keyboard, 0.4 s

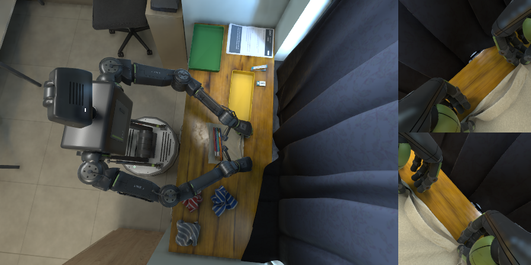R 247 1146 59, 11 99 3, 96 -12 24, 0, tips 16 44 122, 21 57 125, 4 53 124, -13 51 122, -28 54 109. L 254 1143 215, 13 99 -7, -95 14 27, 19, tips 15 -30 125, 21 -64 125, 4 -64 125, -13 -64 121, -28 -66 109. Base. Camera 1922, 0 98 20, 100 0 0

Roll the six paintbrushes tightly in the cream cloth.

L> a1 r7 z2 middle 0 -1 0 ring 0 -1 0
